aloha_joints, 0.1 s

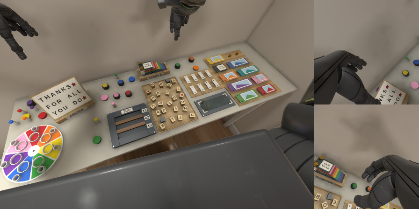R joints 133 44 -123 113 81 -66 76, 531 -172 336, 0 0 -100, 99 -11 0, 35, tips 13 15 104, 20 62 105, 5 64 105, -8 34 56, -18 33 50. L joints 147 63 -125 118 90 -71 52, 483 260 393, 0 0 -100, -100 0 0, 81, tips 13 10 103, 18 -89 104, 3 -90 105, -11 -90 102, -24 -88 86. Torso joints 745. Base. Head -13 61. Camera 117 -14 597, 47 -10 -88, -22 -98 0
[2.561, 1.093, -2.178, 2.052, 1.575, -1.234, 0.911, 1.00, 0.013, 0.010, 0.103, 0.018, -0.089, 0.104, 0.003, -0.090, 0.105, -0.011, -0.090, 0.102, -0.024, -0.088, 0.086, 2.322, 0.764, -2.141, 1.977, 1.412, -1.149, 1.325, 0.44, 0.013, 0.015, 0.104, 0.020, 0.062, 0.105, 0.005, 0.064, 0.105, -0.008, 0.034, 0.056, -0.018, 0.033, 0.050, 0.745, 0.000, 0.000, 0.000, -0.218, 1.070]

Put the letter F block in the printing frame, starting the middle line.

[2.562, 1.092, -2.177, 2.052, 1.575, -1.236, 0.912, 1.00, 0.013, 0.010, 0.103, 0.018, -0.089, 0.104, 0.003, -0.090, 0.105, -0.011, -0.090, 0.102, -0.024, -0.088, 0.086, 2.271, 0.781, -2.218, 2.056, 1.276, -1.113, 1.474, 0.37, 0.013, 0.021, 0.103, 0.020, 0.059, 0.105, 0.005, 0.061, 0.105, -0.008, 0.033, 0.055, -0.018, 0.033, 0.049, 0.745, 0.000, 0.000, 0.000, -0.218, 1.069]
